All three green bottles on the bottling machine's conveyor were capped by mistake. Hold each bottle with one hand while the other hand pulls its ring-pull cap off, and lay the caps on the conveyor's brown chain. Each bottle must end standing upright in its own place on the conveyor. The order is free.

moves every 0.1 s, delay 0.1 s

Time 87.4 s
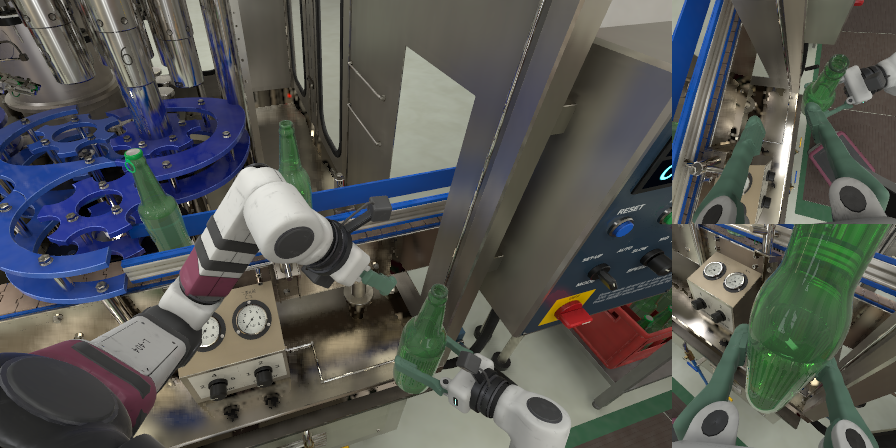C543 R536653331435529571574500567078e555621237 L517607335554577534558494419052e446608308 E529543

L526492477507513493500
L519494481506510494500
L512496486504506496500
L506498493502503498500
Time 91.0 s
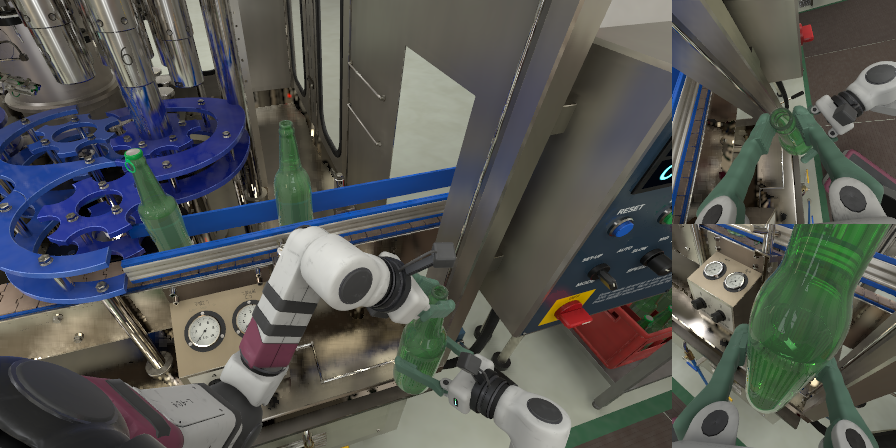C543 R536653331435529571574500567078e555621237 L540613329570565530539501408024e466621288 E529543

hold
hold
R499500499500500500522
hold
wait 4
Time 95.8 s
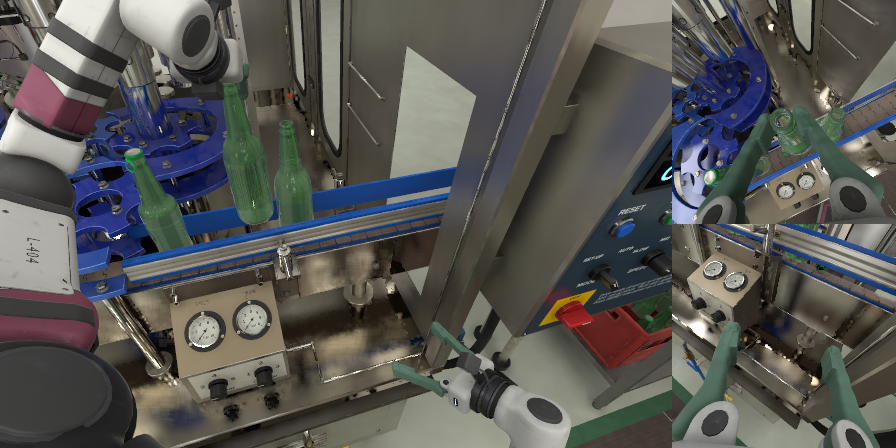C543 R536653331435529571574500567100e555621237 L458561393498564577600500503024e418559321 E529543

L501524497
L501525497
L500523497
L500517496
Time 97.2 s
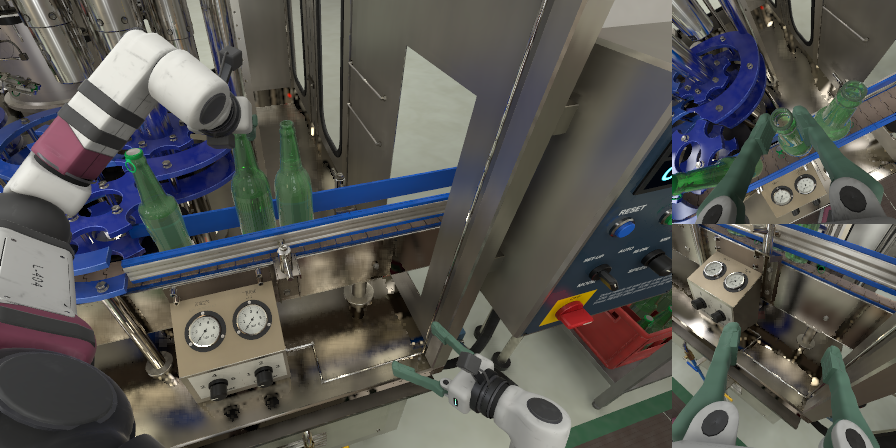C543 R536653331435529571574500567100e555621237 L458578392498565576600500503024e415568317 E529543

R501500498
hold
hold
L500499497
L501502497
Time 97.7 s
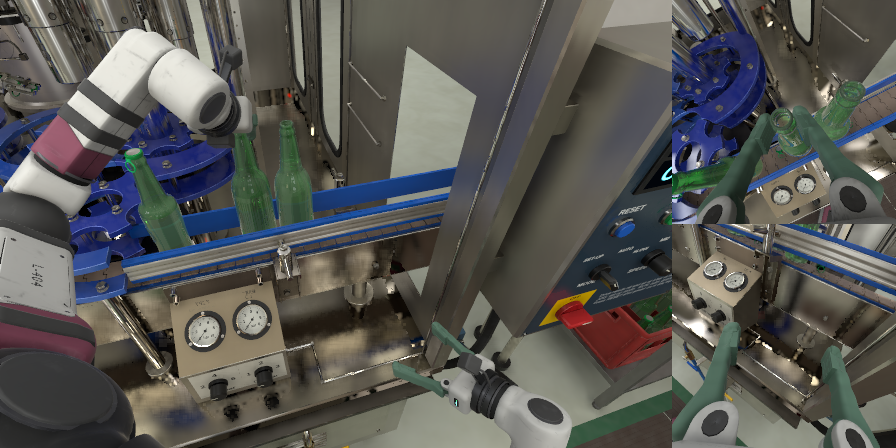C543 R536653331435529571574500567100e555621237 L458578392498565576600500503024e415568317 E529543

L501503497
L501503497
L500503497
L500503496
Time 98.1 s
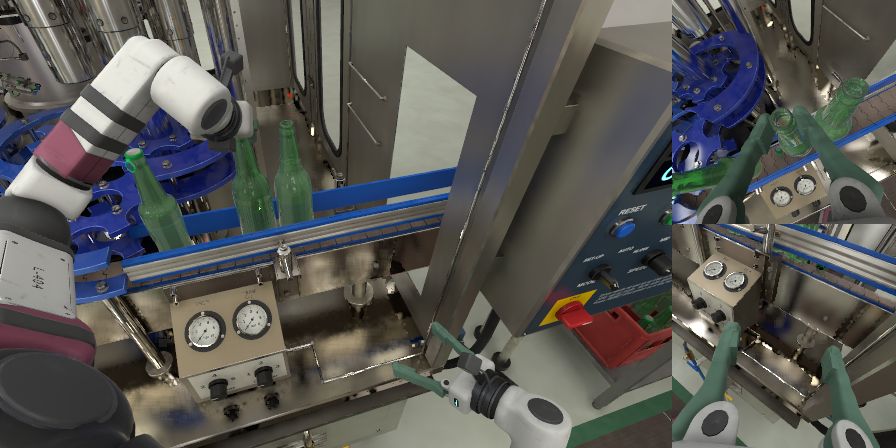C543 R536653331435529571574500567100e555621237 L458580392498564577600500503024e415569317 E529543

L500498497
hold
hold
hold
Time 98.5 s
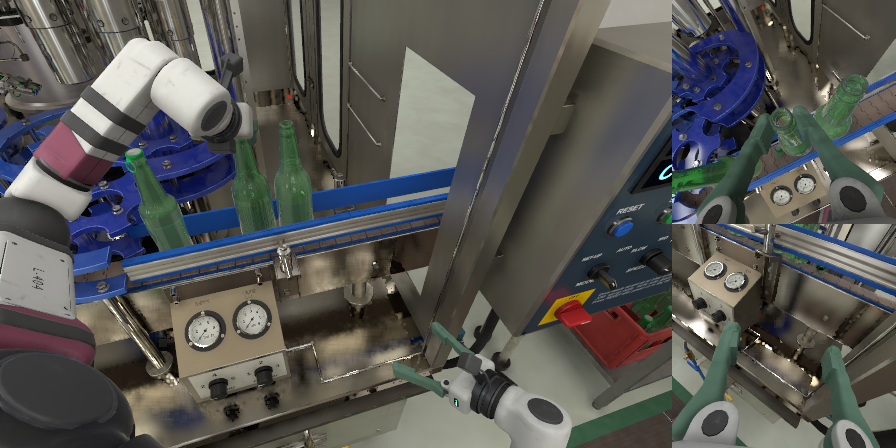C543 R536653331435529571574500567100e555621237 L458580392498565576600500503024e415569317 E529543

L501498497
hold
L501500498501500500528
hold
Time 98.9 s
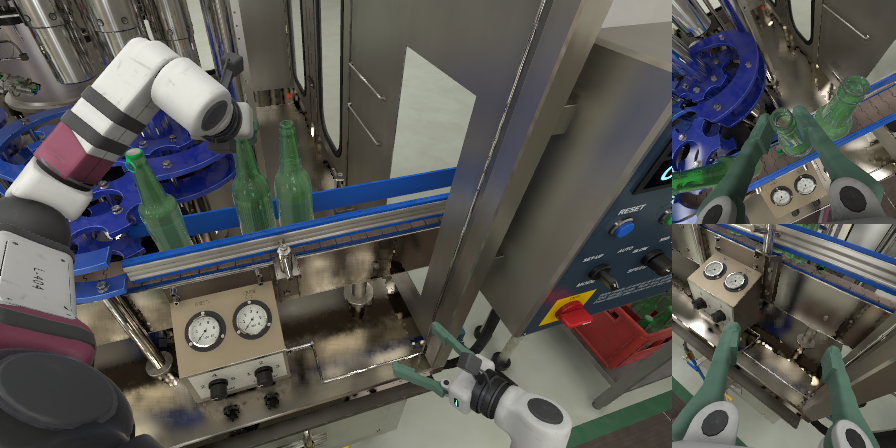C543 R536653331435529571574500567100e555621237 L458580392498564576600500503024e415569317 E529543

hold
hold
L500500499
hold
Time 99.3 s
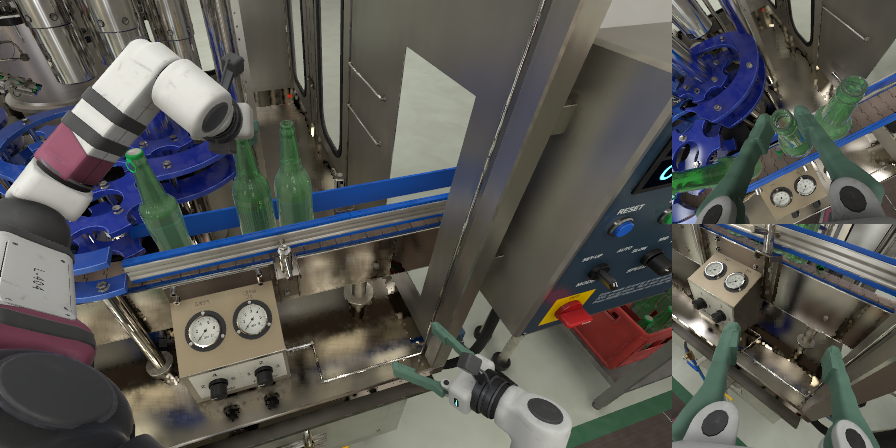C543 R536653331435529571574500567100e555621237 L458580393498564577600500503029e415569317 E529543

hold
hold
L500501499
L500492496
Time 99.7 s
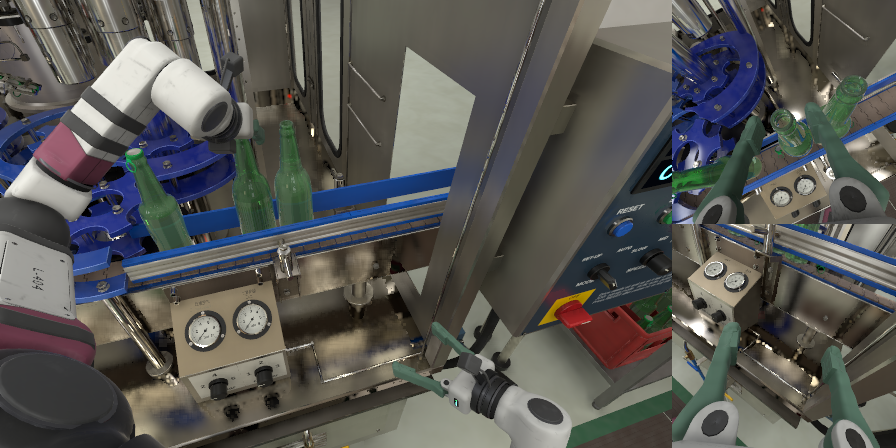C543 R536653331435529571574500567100e555621237 L458580393498564577600500503052e415569317 E529543

L500482493
L500473491499501500500
L499469489499502500500
L495477493498504501500
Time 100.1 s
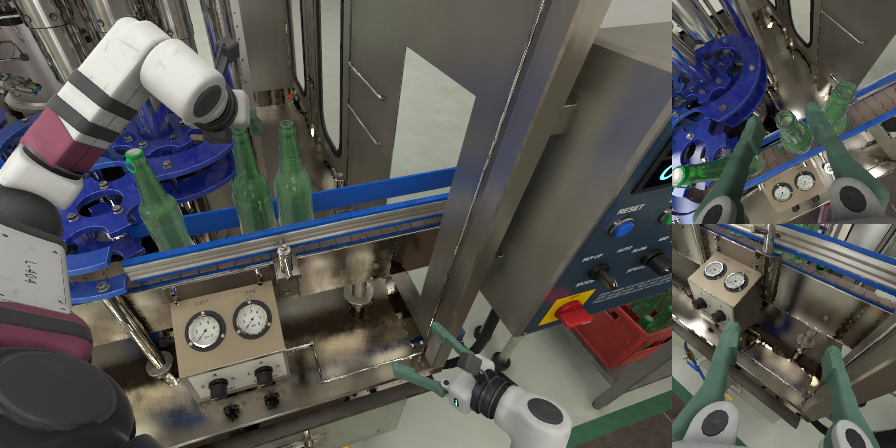C543 R536653331435529571574500567100e555621237 L458572390499564577600500502052e414564318 E529543

L491489498496508501500
L486497502494512500500
L481501504493515500500
L478503504493517500500
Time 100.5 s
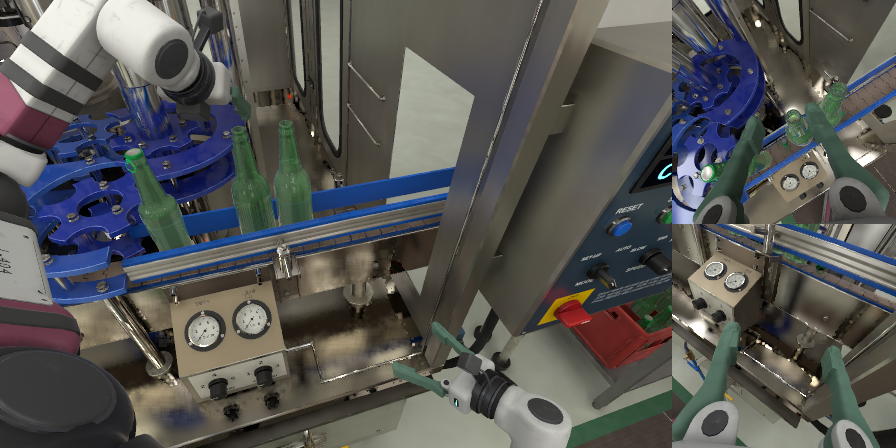C543 R536653331435529571574500568100e555621238 L454565389507569572600501490052e409556315 E529543

L477503502494518500500
L477502500495518499500
L476503498496518498500
L474504496498519498500
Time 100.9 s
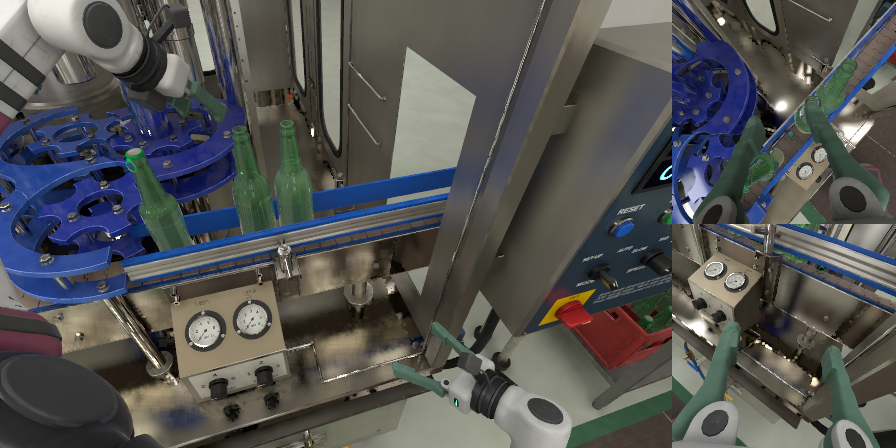C543 R536653331435529571574500568100e555621237 L444566390525575561593498464052e404551309 E529543

L472504495500519497500
L471505493502519496500
L471505491504518496500
L471505488506517495500
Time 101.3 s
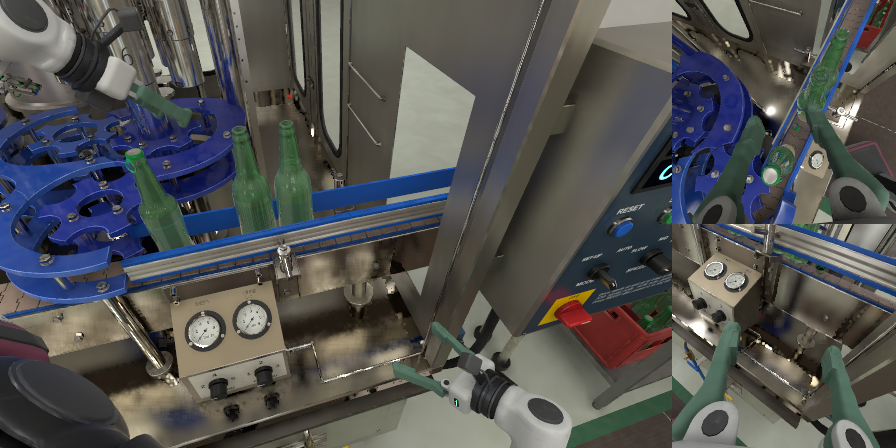C543 R536653331435529571574500568100e555621238 L433567388542575552582493443052e400549305 E529543

L471505486507517495500
L472506484509516495500
L475506483510514495500
L480505486508510496500
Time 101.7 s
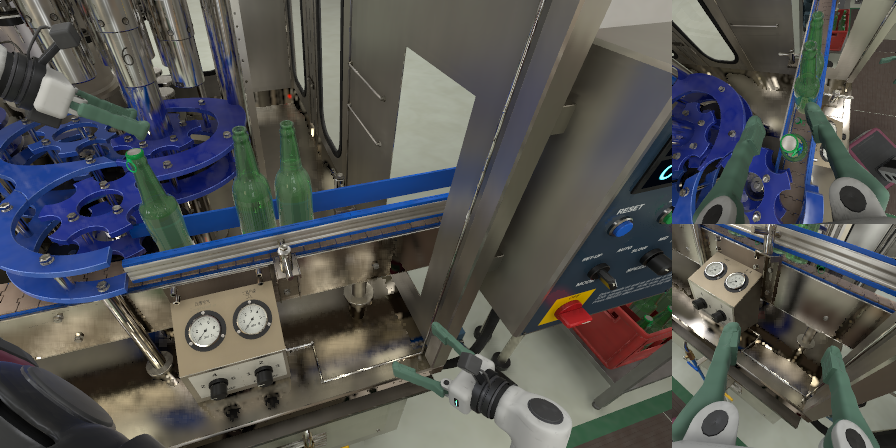C543 R536653331435529571574500568100e555621238 L418569382562564545562495421052e398551302 E529543

L487504489505507497500
L495503494503504498500
L500502498
hold
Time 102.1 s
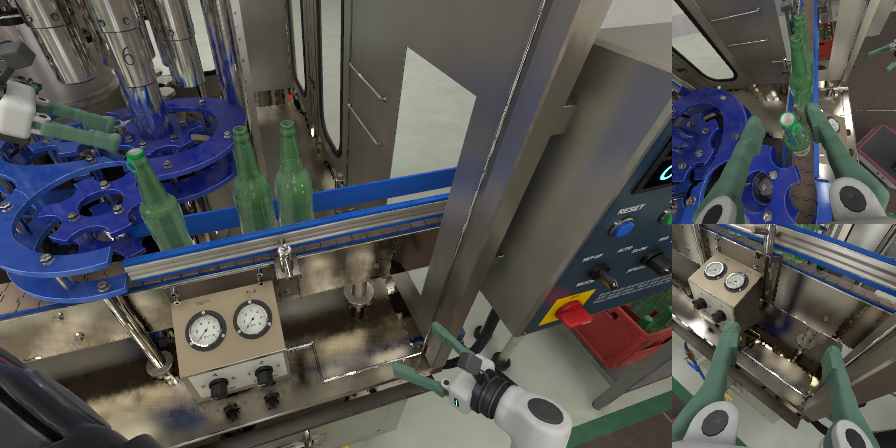C543 R536653331435529571574500567100e555621238 L412571378570557543552500415052e397554300 E529543

hold
hold
hold
L503507502
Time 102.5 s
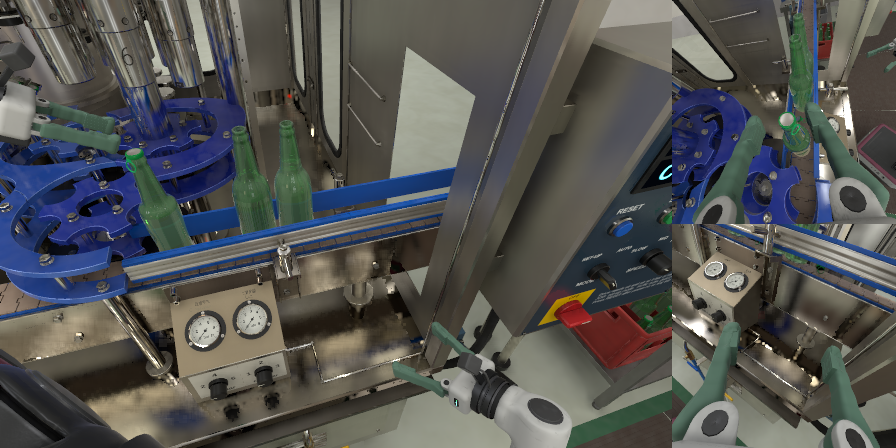C543 R536653331435529571574500567100e555621238 L412571378570557543552500415052e397554300 E529543

L507514504
L509520505
L509521505
L508518504
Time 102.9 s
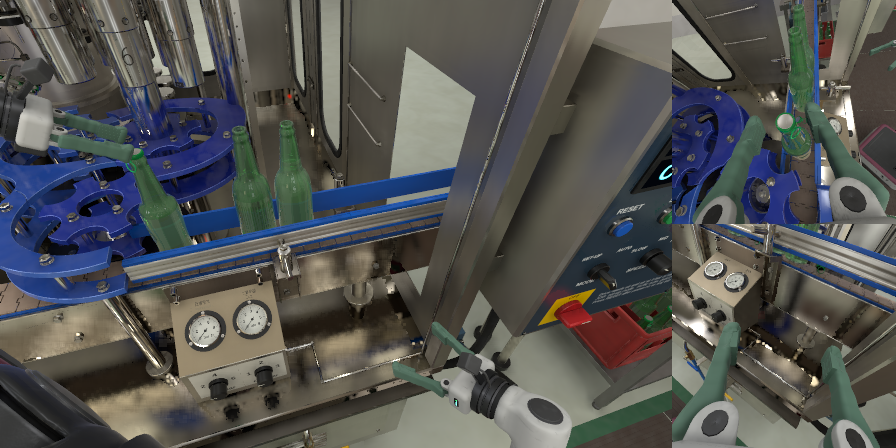C543 R536653331435529571574500567100e555621237 L415577379570557543552500415052e397557300 E529543

L506514503
L503509501
hold
hold
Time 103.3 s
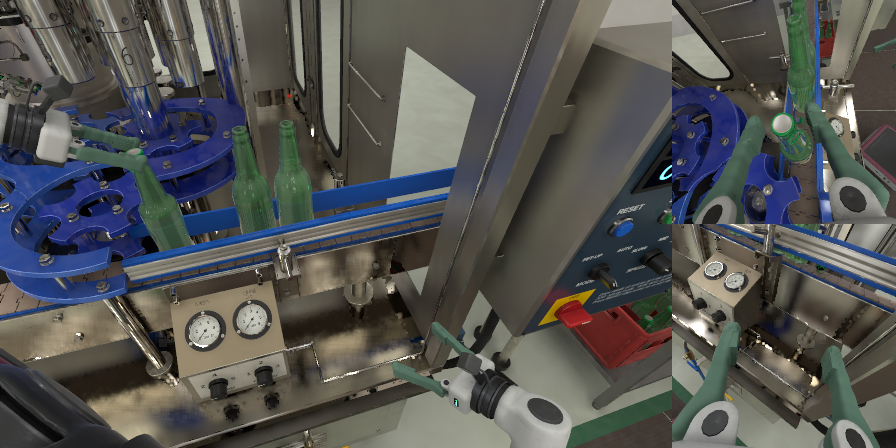C543 R536653331435529571574500567100e555621237 L417582380570557543552500415052e397560300 E529543

L500500500500500500460
L500501500500501500460
L500501500500500500460
hold
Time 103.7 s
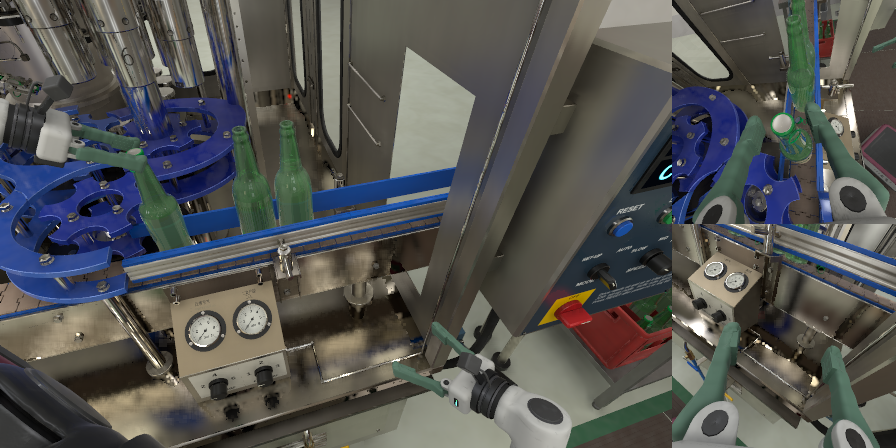C543 R536653331435529571574500567100e555621238 L417582381570557543552500414052e398561301 E529543

hold
L500501500500500500460
L501501500500500500464
hold
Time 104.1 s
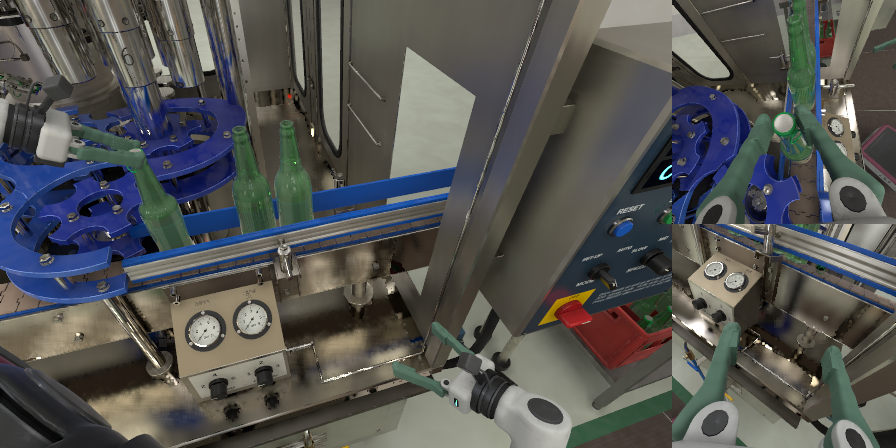C543 R536653331435529571574500567100e555621238 L417582381570557543552500415028e398561301 E529543

hold
L500501499
hold
hold
hold
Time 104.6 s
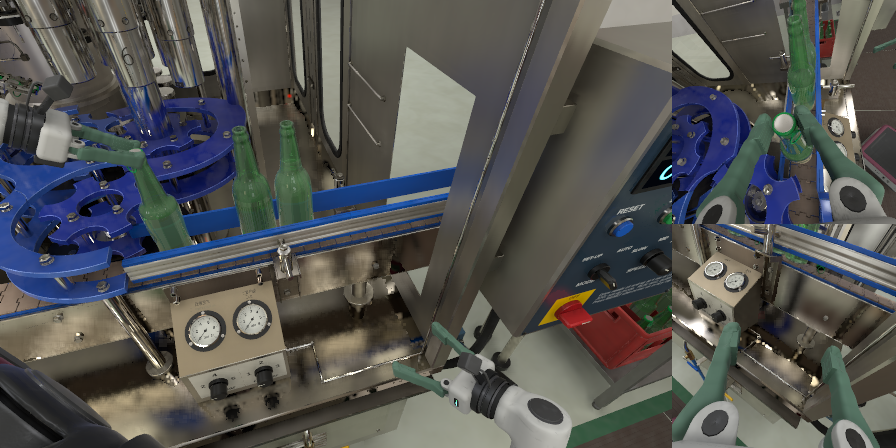C543 R536653331435529571574500567100e555621237 L417582380570557543552500415027e397561301 E529543

hold
L500502500
L500503501
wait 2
L501499500
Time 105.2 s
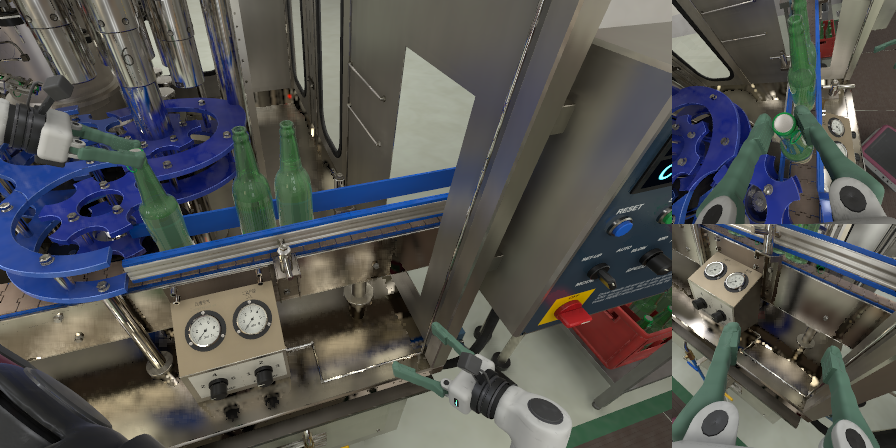C543 R536653331435529571574500567100e555621238 L417582381570557543552500415027e398561302 E529543

L501493500
L500484500
L500474499
L501465497
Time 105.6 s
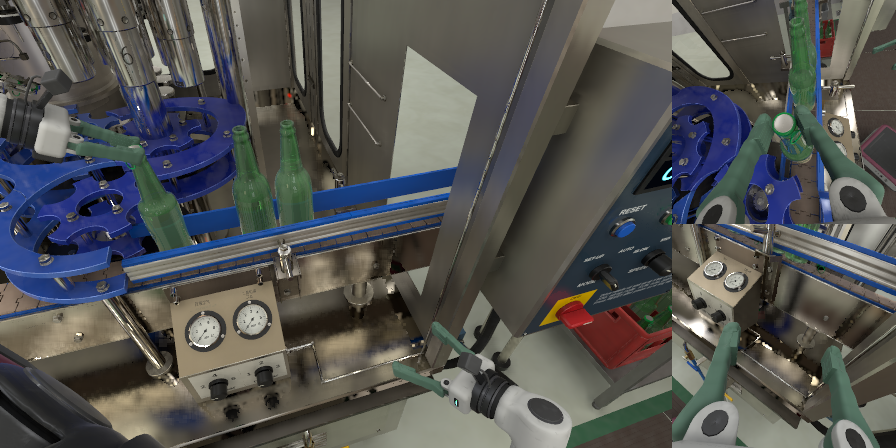C543 R537653331435529571574500567100e556621237 L417579381570557543552499415027e398559301 E529543

L502460496
L502462496
L501469497500501500500
L501478495500502500500
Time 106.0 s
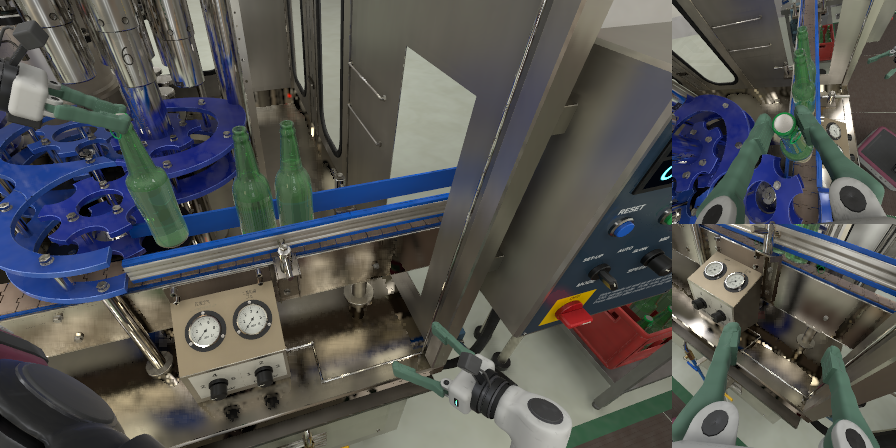C543 R536653331435529571574500567100e555621237 L417564381570557543552500415027e400552305 E529543

L503485492500504500500
L505491486501506500500
L506496480501509499500
L508498474500512499500
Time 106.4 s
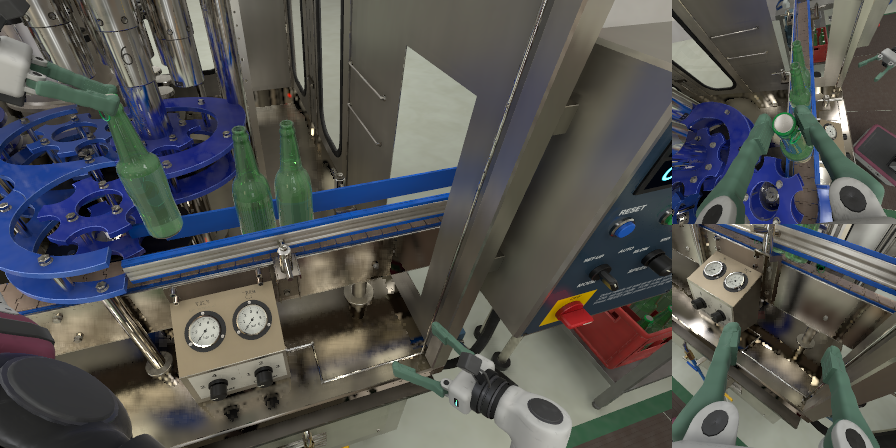C543 R536653331435529571574500567100e555621237 L418557378572557539547500412027e402549306 E529543

L510499471500514500500
L514501470500516500500
L518502470500517500500
L523504474500516500500
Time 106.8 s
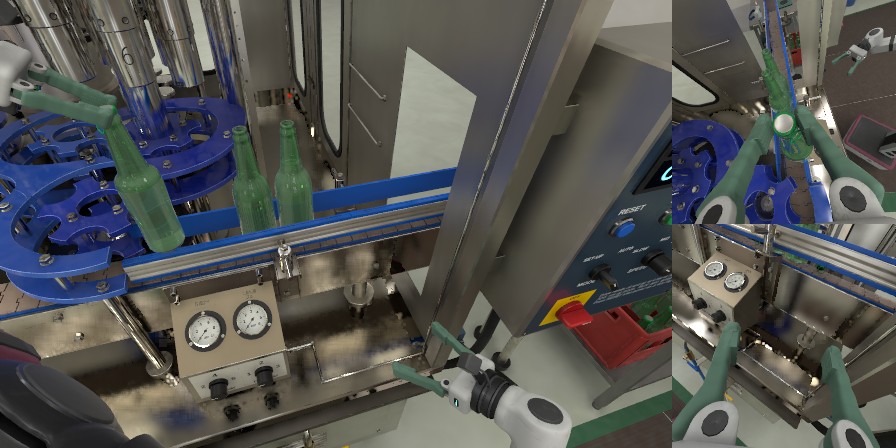C543 R536653331435529571574500568100e555621237 L422558368579557523528500404027e399548302 E529543

L528506478500515499500
L535509480500515499500
L541512481500516500500
L545515480500516500500
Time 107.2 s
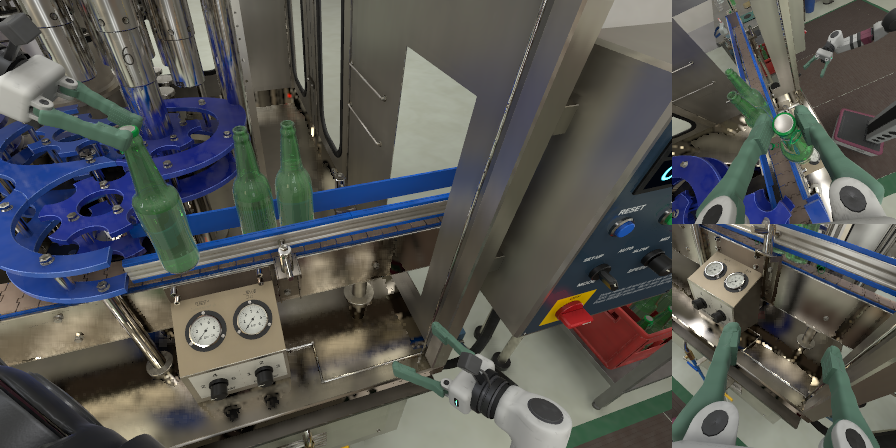C543 R537653331435529571574500567100e555621237 L434561358582557504505500400027e397545298 E529543

L547516479500515499500
L547517477500512499500
L546517476500510499500
L545519476500507499500
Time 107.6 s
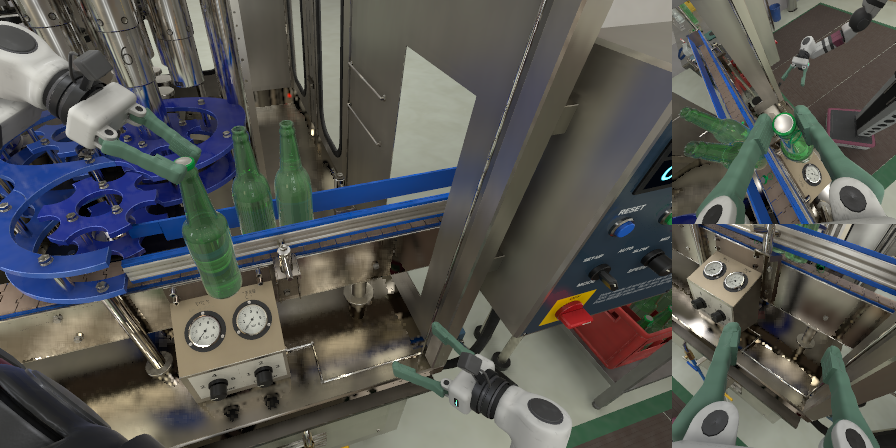C543 R536653331435529571574500567100e555621237 L454569349580558485482500402027e397552299 E529543

L546520479500504499500
L547521484501500499500
L547523490501496499500
L548525495500492500500
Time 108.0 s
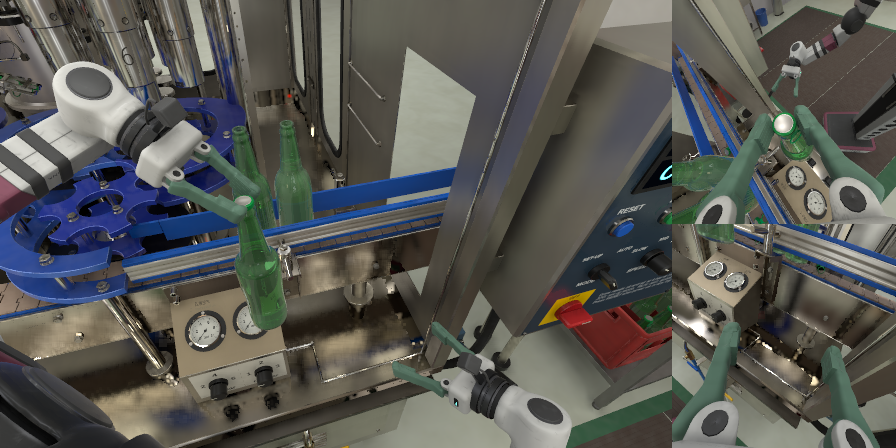C543 R536653331435529571574500567100e555621237 L474578340579558480475500403027e400565303 E529543

L549525498500489500500
L549524501501486499500
L548524504501484499500
L547524506501482499500
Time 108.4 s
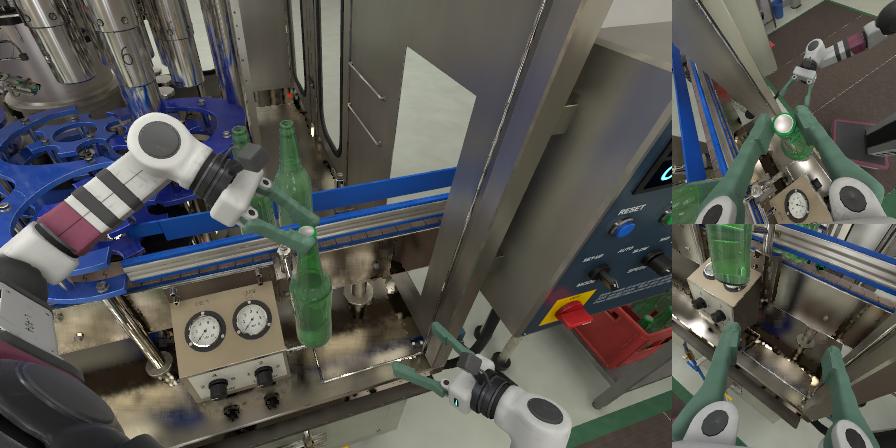C543 R536653331435529571574500567100e555621237 L494590338581558492490500401027e410583306 E529543

L545523507500481499500
L541520507500482499500
L535517507501483499500
L528513506501485499500
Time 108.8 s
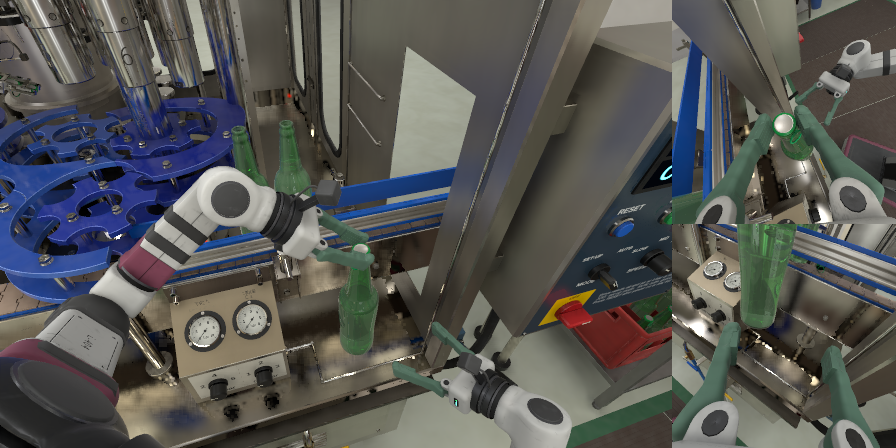C543 R536653331435529571574500567100e555621237 L514601341581558513516500401027e426601307 E529543

L523509504500488499500
L521506499500490499500
L521504493500492499500
L523502485500495499500
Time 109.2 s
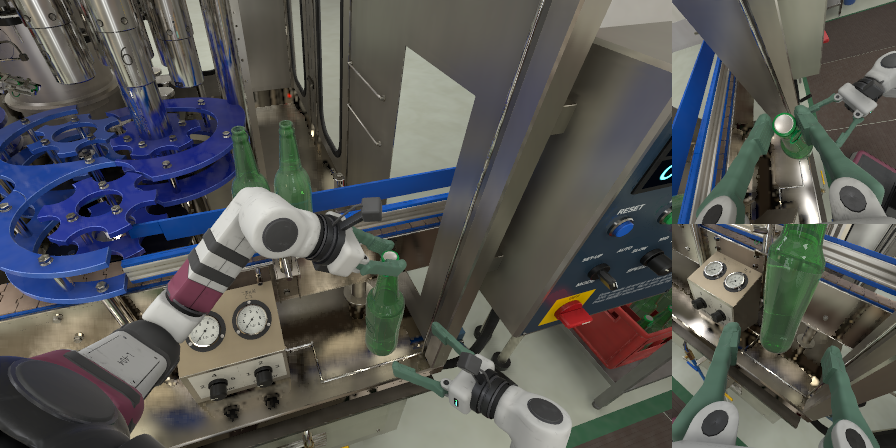C543 R536653331435529571574500567100e555621237 L525607343577558528534500406027e440610303 E529543

L526501478500497500500
L524500475
L520499476
L515499482
